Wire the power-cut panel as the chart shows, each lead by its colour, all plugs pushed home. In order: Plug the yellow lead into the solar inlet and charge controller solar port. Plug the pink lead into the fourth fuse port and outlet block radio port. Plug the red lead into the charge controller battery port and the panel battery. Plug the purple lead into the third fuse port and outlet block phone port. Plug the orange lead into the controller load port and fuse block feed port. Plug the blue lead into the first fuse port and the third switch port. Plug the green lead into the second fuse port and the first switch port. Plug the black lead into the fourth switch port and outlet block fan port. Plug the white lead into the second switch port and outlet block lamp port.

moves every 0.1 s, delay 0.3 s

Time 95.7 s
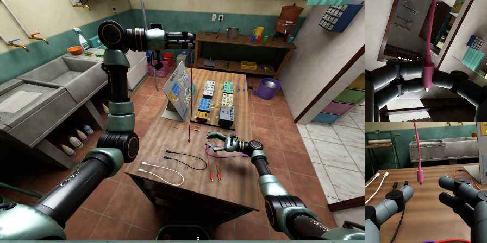C548 R532657352405514528528502596032t500475645i512524647m488524647e576624261 L508536365598509516481535592008t500514629i512489630m488490630e449590302 E500548

R473501507498502491500
R487502504500501497500
hold
hold
R500499498
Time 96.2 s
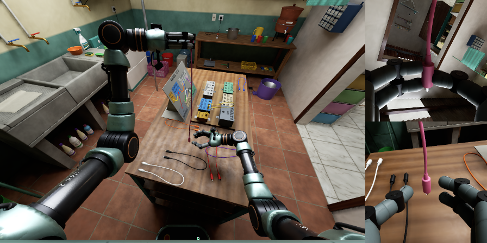C548 R516658356412538528531503595032t500475645i512524647m488524647e565627260 L508536365598509516482535592008t500514629i512489630m488490630e449590302 E500548

hold
hold
R499499499
R499499499
hold
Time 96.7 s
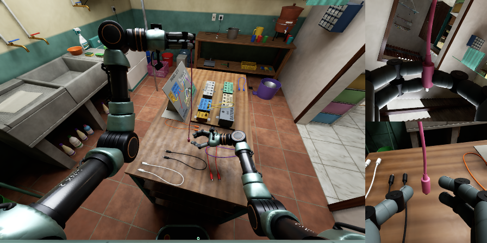C548 R516658356412538528531503595032t500475645i512524647m488524647e565627260 L508536365598509517481534592008t500514629i512489630m488490630e449590302 E500548

hold
hold
hold
hold
hold
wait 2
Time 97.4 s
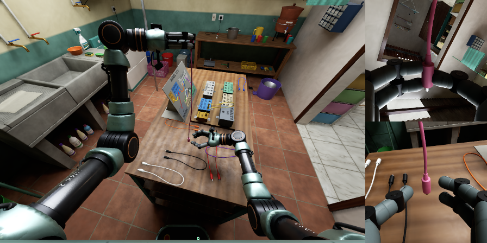C548 R516658356412538528531503595032t500475645i512524647m488524647e564627260 L508536365598509516481535592008t500514629i512489630m488490630e449590302 E500548

hold
hold
hold
hold
hold
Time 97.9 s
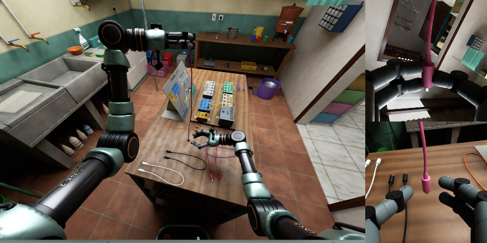C548 R516658356412538528531503595032t500475645i512524647m488524647e564627260 L508536365598509516481534592008t500514629i512489630m488490630e449590302 E500548

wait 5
R486503504499500498500t500502500i500498500m500498500
R475507508499500497500t500503499i500497499
R479505506t500503500i500496500m500497500
R492502502500500499500t500505500i500495500m500495500
R500500499500500499500m500495500
Rt500504500i500495500m500495500
Rt500504500i500495500m500495500
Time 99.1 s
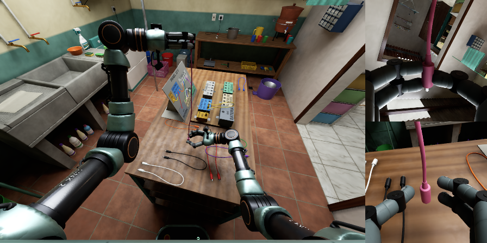C548 R509661358413541527531503595028t500477645i512521646m488523647e559626263 L508536365598509517481535592008t500514629i512489630m488490630e449590302 E500548

Rt500504500i500495500m500495500
R499499499t500504500i500495500m500495500
Rt500504500i500495500m500495500
Rt500504500i500495500m500495500
Rt500502500i500495500m500495500
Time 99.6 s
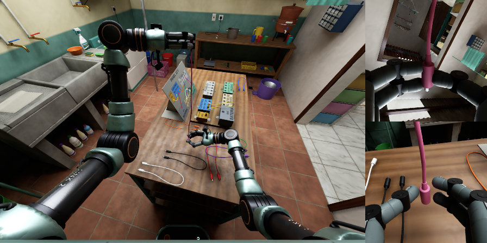C548 R509661358413541527531503595015t500483645i512515647m488516647e559626263 L508536365598509516481534592008t500514629i512489630m488490630e449590302 E500548

Rt500501500i500499500m500499500
Rt500505498i500497498m500496498
Rt500510496i500494497m500494497
Rt500512495i500492496m500492496
hold
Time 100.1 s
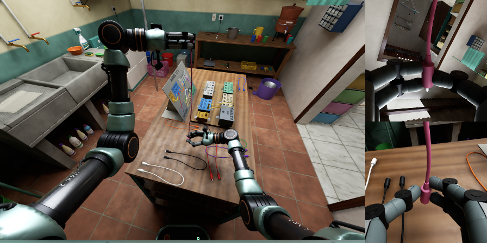C548 R509661358413541527531503595009t500485646i512511647m488512647e559626263 L508536365598509516481534592008t500514629i512489630m488490630e449590302 E500548

Ri500492497m500491497
Rm500491497
hold
hold
hold
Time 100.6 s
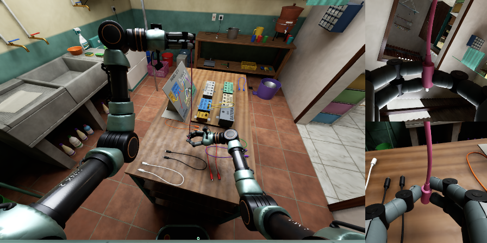C548 R509661358413541527531503595007t500487645i512510646m488511647e559626263 L508536365598509516481535592008t500514629i512489630m488490630e449590302 E500548

hold
R501499499
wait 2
R500498499
hold
R502493501 L495506500498499499500
R507483504500501501500 L488519503493498498500
R511470507 L479534507488497498500
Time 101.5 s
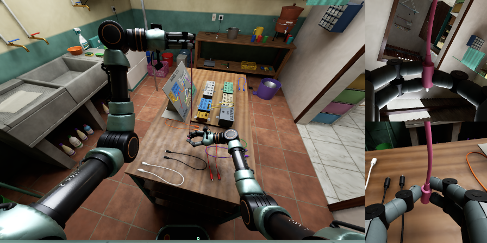C548 R509661358413541527531503595006t500487645i512510646m488511647e559626263 L508536365598509516481535592008t500514629i512489630m488490630e449590302 E500548

R512459509500501502500 L472546509483496497500
R511453510 L469552508480495496500m500510495
R510451508500501501500 L469555506478495496500
R507450506499500502500 L471557504475495496500
R504450504 L474557503474495495500
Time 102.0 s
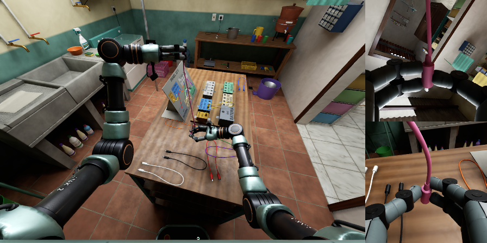C548 R514647362413540528533504594006t500487645i512510646m488511647e563624266 L499552369598509520479553582008t500514629i512489630m488490630e440601296 E500548

R501450503 L476558502473494495500
R499449502 L478559501471494494500
R497449500 L480559499469494493500
R494451499499499500500 L482559499468494493500
R492451498 L486559498466494493500
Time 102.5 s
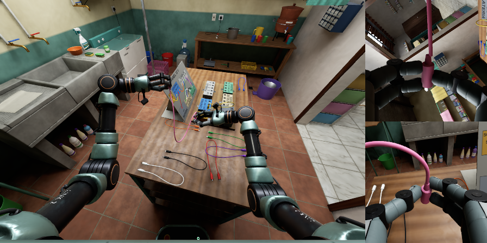C548 R517624365412539528533505594006t500487645i512509646m488511647e566621271 L486580371596511525478583551008t500514629i512489630m488490630e430611286 E500548

R490449497 L489560496465494492500
R489452496 L493557495466494491500
R487450496500500500500 L497558493464493491500
R486452495 L501553492465494492500
R484451494500501500500 L505553490465495491500
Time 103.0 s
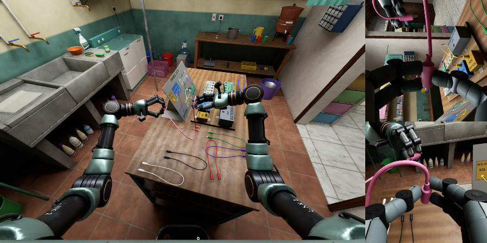C548 R513595365412539527532506595006t500487645i512509646m488511647e563614282 L476616371595514528490598484008t500514629i512489630m488490630e425619275 E500548

R483452493 L511551488465495491500
R482453492500501499500 L516549486465495491500
R485460492 L516540486470497493500
R488470493 L514529488477498495500
R493482495 L509516493486499497500
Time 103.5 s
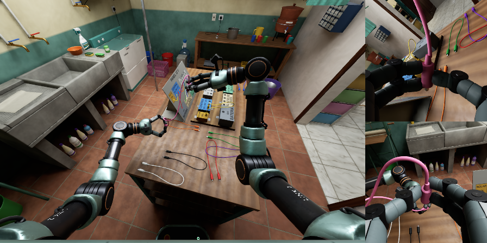C548 R505572363413539528533506594006t500487645i512509646m488511647e556606291 L478643367595516528508572431008t500514629i512489630m488490630e428621272 E500548

R497491497 L504507496
hold
hold
hold
hold
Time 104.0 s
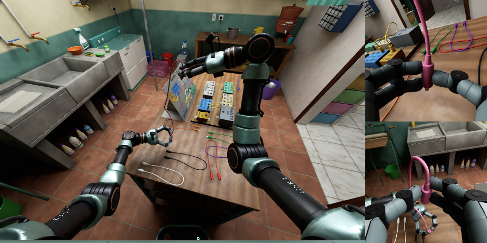C548 R500558361413540529534506594006t500487645i512509646m488511647e550598296 L484657362595517525516542411008t500514629i512489630m488490630e432621272 E500548

L500499499500500500500t500491495i500509495m500509495
Lt500494500i500505500m500505500
L501498499t500510514i500487514m500487514
Lt500538520i500459520m500459520
Lt500555514i500447515m500448515
Lt500547505i500450504m500453505
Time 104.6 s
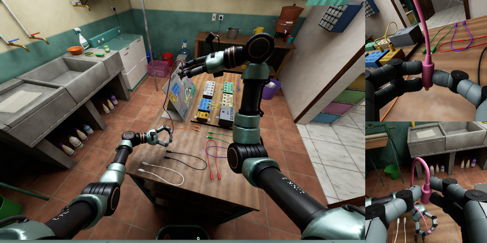C548 R500558361413540529534506594006t500487645i512509646m488511647e550598296 L484657362595517525516542411009t500515631i512489631m488489631e432621272 E500548

Lt500527498m500472498
Lt500512497i500485497m500486497
Lt500506498m500491498
Lt500503499i500499500m500496499
L494499497497499498500t500489499i500510500m500507499
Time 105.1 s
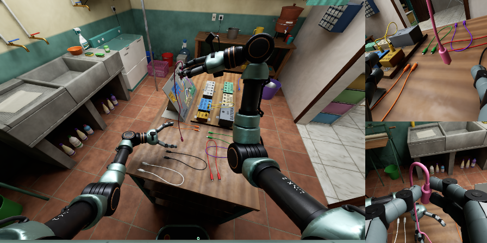C548 R500558361413540529534506594006t500487645i512509646m488511647e550598296 L484657362595517525516542411124t500571647i512429647m488431648e432621272 E500548

L485500493493498496500i500512500m500511500
L475500489489497493500t500489499i500510499m500510499
L468499486485496490500t500492499i500510499m500510499
R500499498 L464498485483495489500t500494500i500511500m500511500
L464496485484496488500t500494500i500512500m500512500
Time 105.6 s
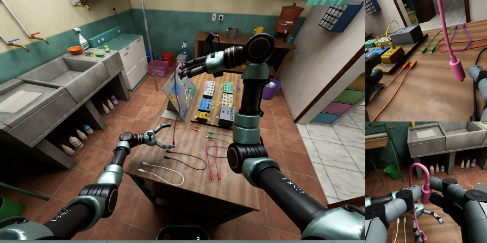C548 R500558361413540529534506594006t500487645i512509646m488511647e550598296 L480657361595515526519535408110t500563646i512437647m488436647e430622271 E500548

L469496486486497490500t500495500i500512500m500512500
L478497489490498493500t500494500i500512500m500511500
L488496494495499496500t500493500i500512500m500512500
L496498497498499498500t500492500i500512500m500512500
Lt500491500i500512500m500512500
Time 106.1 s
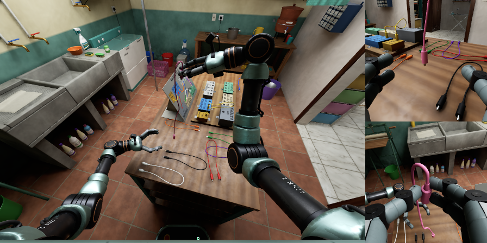C548 R500558361413540529534506594006t500487645i512509646m488511647e550598296 L462656354595505530530504405085t500554646i512452647m488452647e420623264 E500548

Lt500491500i500512500m500512500
Lt500491500i500512500m500512500
Lt500489500i500505500m500505500
Lt500488500i500505500m500505500
L501498499t500488500m500503500
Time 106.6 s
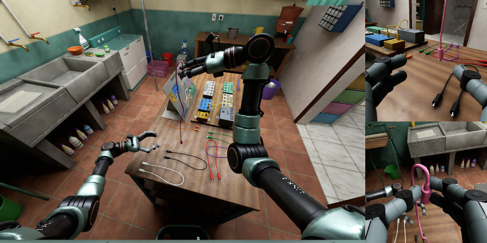C548 R500558361413540529534506594006t500487645i512509646m488511647e550598296 L460656353595503531531500405057t500543646i512469647m488469647e418623263 E500548

Lt500498499i500503499m500503499
Lt500491498i500509498m500510498
Lt500498500i500501500m500501500
Lt500490498i500506499m500506499
Lt500499501i500496501m500496501
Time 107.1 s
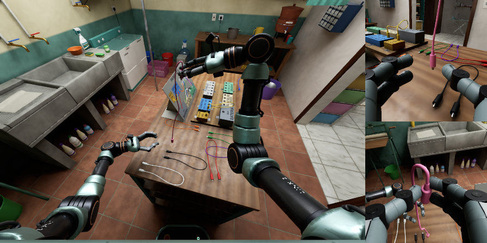C548 R500558361413540529534506594006t500487645i512509646m488511647e550598296 L460656354595503531531500405037t500530645i512476646m488476646e418623263 E500548

hold
hold
hold
hold
hold
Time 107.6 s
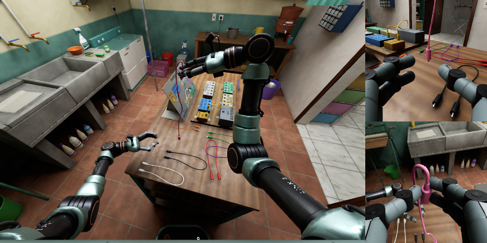C548 R500558361413540529534506594006t500487645i512509646m488511647e550598296 L460656353595503531531500405031t500525645i512477646m488477646e418623263 E500548

hold
hold
hold
hold
hold
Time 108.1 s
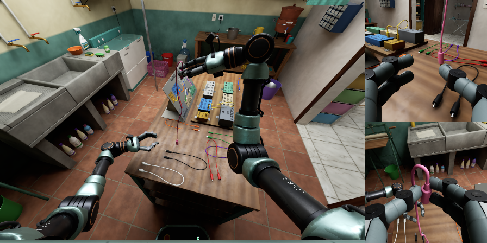C548 R500558361413540529534506594006t500487645i512509646m488511647e550598296 L460656353595503531531500405032t500525646i512476646m488476647e418623263 E500548

hold
hold
hold
hold
hold
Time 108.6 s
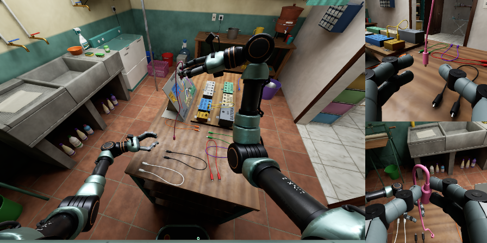C548 R500558361413540529534506594006t500487645i512509646m488511647e550598296 L460656353595503531531500405032t500525646i512476646m488476647e418623263 E500548

hold
hold
hold
hold
hold
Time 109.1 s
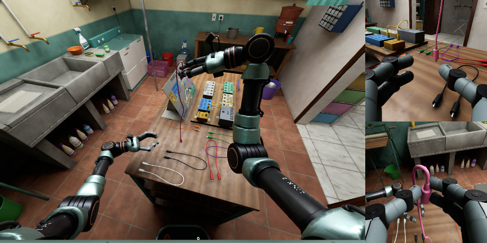C548 R500558361413540529534506594006t500487645i512509646m488511647e550598296 L460656353595503531531500405032t500525646i512476646m488476647e418623263 E500548

hold
hold
hold
hold
hold
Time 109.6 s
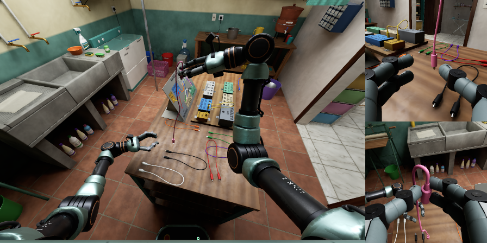C548 R500558361413540529534506594006t500487645i512509646m488511647e550598296 L460656353595503531531500405032t500525646i512476646m488476647e418623263 E500548

hold
hold
hold
hold
hold
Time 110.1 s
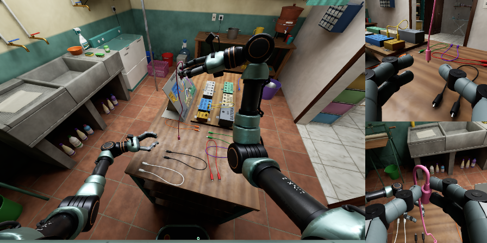C548 R500558361413540529534506594006t500487645i512509646m488511647e550598296 L460656353595503531531500405032t500525646i512476646m488476647e418623263 E500548

hold
hold
hold
hold
hold
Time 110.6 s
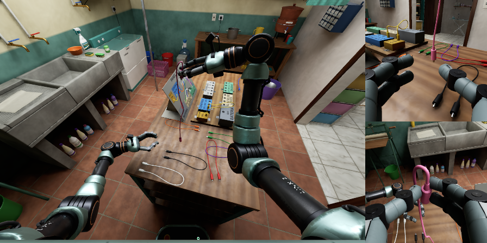C548 R500558361413540529534506594006t500487645i512509646m488511647e550598296 L460656353595503531531500405032t500525646i512476646m488476647e418623263 E500548

hold
hold
hold
hold
hold
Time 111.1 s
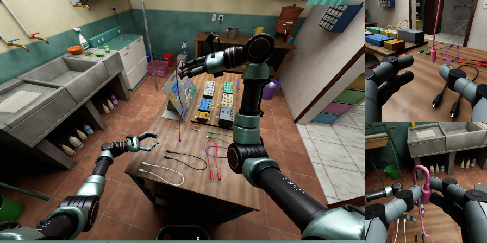C548 R500558361413540529534506594006t500487645i512509646m488511647e550598296 L460656353595503531531500405032t500525646i512476646m488476647e418623263 E500548

hold
hold
hold
hold
hold
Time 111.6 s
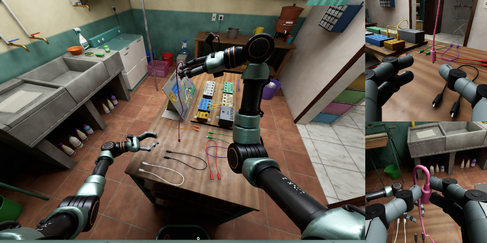C548 R500558361413540529534506594006t500487645i512509646m488511647e550598296 L460656353595503531531500405032t500525646i512476646m488476647e418623263 E500548

L516500499496502505500
L533502500492504510500
L548503504489503514500
L554504508489500516500
L547504509492498512500
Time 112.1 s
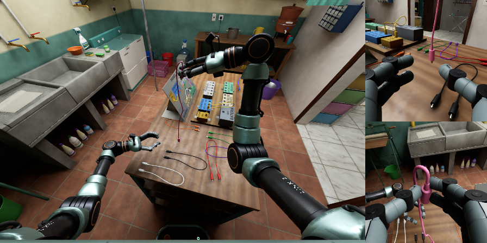C548 R500558361413540529534506594006t500487645i512509646m488511647e550598296 L465656353595509528529498404032t500525646i512476646m488476647e419624262 E500548

L533504507496499507500
L516502504
hold
hold
hold
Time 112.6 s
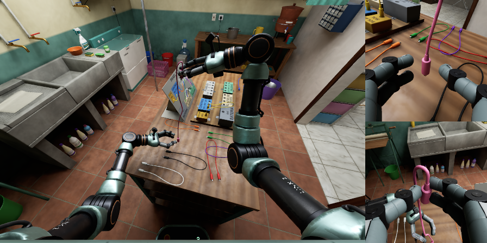C548 R500558361413540529534506594006t500487645i512509646m488511647e549598296 L486659357592531525530490405032t500525646i512476647m488476647e433626264 E500548

hold
L501499498
hold
hold
L500499499
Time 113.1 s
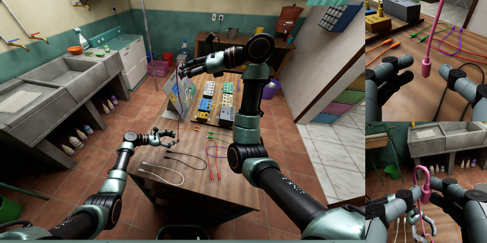C548 R500558361413540529534506594006t500487645i512509646m488511647e550598296 L486660357592531525530490405032t500525646i512476647m488476647e434625264 E500548

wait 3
L509503502499499503500t500498500i500501500m500501500
L516506505499499506500t500494498i500504499m500504499
L512504504t500495500i500505500m500505500
Lt500496500
Lt500497501i500504501m500504501
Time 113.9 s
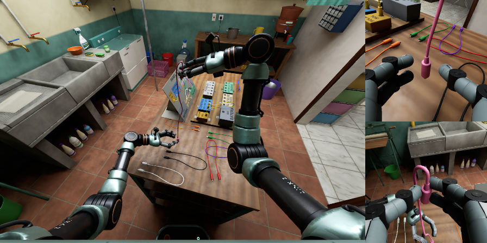C548 R500558361413540529534506594006t500487645i512509646m488511647e550598296 L488660358591533525530490405032t500525646i512476647m488476647e436625265 E500548

L500499498t500496500i500504500m500504500
L500499498t500496500i500505500m500505500
Lt500495500i500505500m500506500
Lt500496500i500505500m500505500
Lt500496500i500505500m500505500
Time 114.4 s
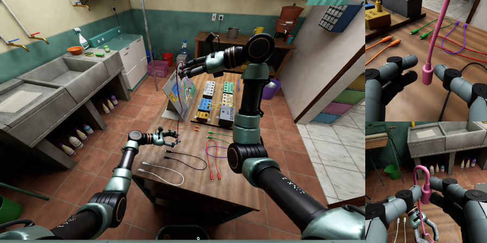C548 R500558361413540529534506594006t500487645i512509646m488511647e550598296 L491662359590536526531491405020t500518645i512482647m488482647e438625266 E500548

Lt500501500i500505500m500501500
Lt500501500i500505500
Li500506500
Lt500499500i500501500m500502500
Lt500495498i500502498m500504498
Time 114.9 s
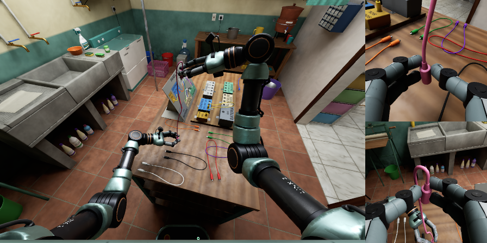C548 R500558361413540529534506594006t500487645i512509646m488511647e550598296 L491662359590536526531491405009t500514646i512488647m488487647e438625265 E500548

Lt500494498i500502498m500505498
hold
Li500503499m500505498
Lt500495498i500503499m500506498
Lt500494498i500504499m500507498
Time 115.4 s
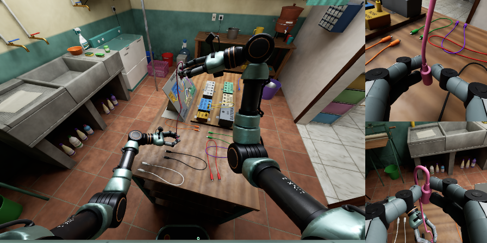C548 R500558361413540529534506594006t500487645i512509646m488511647e550598296 L491662359590536526531491405006t500514645i512492646m488488647e438625265 E500548

Lm500506498
Lt500497499i500501499m500503499
Lt500501500i500499500m500499500
Lt500502500i500497500m500498500
Lt500504500i500496500m500497500
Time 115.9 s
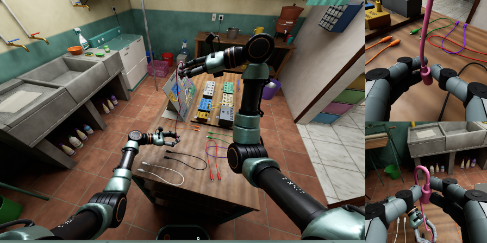C548 R500558361413540529534506594006t500487645i512509646m488511647e550598296 L491662359590536526531491405005t500513645i512494646m488489647e438625265 E500548

Lt500504500i500495500m500496500
Lt500510500i500487501m500491500
Lt500508500i500487501m500491500
Li500489501
Li500494500m500496500
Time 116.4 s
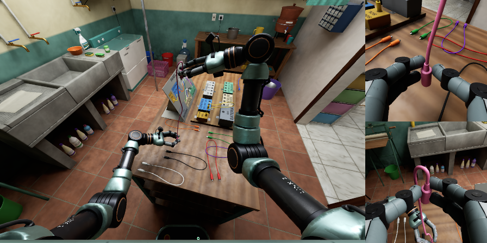C548 R500558361413540529534506594006t500487645i512509646m488511647e550598296 L491662359590536526531491405012t500517645i512490645m488485647e438625265 E500548

Li500497500
hold
hold
hold
hold
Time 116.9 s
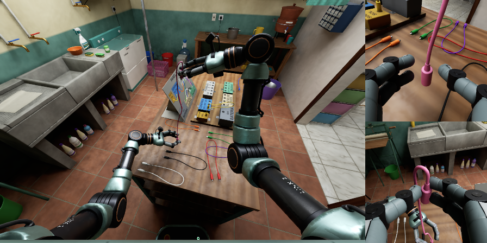C548 R500558361413540529534506594006t500487645i512509646m488511647e550598296 L491662359590536526531491405031t500524645i512477646m488476647e438625265 E500548

L494496497499501500500
L486493495
L486494495
hold
L499498498
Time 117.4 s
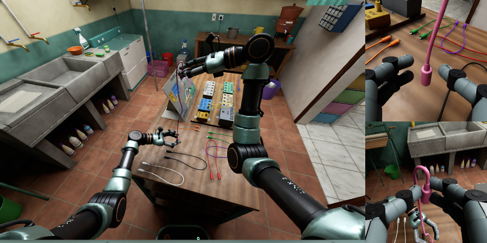C548 R500558361413540529534506594006t500487645i512509646m488511647e550598296 L490661359590536525530490405031t500524645i512476646m488476647e438625265 E500548

L501499499500500501500
hold
L500499499
hold
hold
